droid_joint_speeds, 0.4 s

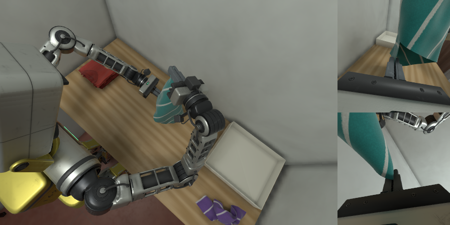R joints 62 36 -8 104 -83 78 -172, 472 -144 1242, 40 90 -18, -83 43 34, 2. L joints 101 17 -130 87 -122 -30 37, 493 -107 955, 12 -97 -22, -99 -12 -2, 2. Torso joints 364. Base. Camera 216 -298 1653, 31 17 -94, 64 -77 8

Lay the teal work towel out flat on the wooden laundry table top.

[-0.04, 0.10, 0.09, 0.11, 0.05, 0.02, 0.11, 0.97, 0.22, 0.27, 0.10, 0.49, 0.19, 0.66, -0.23, 0.97, 0.000, 0.000, 0.000, 0.000]
